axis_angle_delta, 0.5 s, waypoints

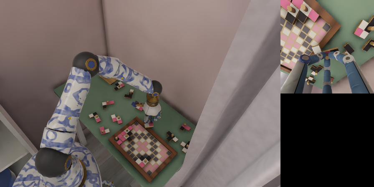R 373 -374 834, 0 0 -100, 76 -65 0, 7, tips 0 -12 146, 10 6 146, -9 5 146. Base. Camera -230 -248 1784, 64 -7 -77, -7 -100 3

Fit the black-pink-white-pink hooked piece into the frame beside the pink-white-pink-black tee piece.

position: -0.6 5.7 -0.3; rotation: 0.01 0.01 1.00 32.4; gripper: 0.0; thumb: 0.0 0.7 -0.4; index: -0.8 -0.4 -0.4; middle: 0.9 -0.5 -0.5
base: 0.0 0.0 0.0
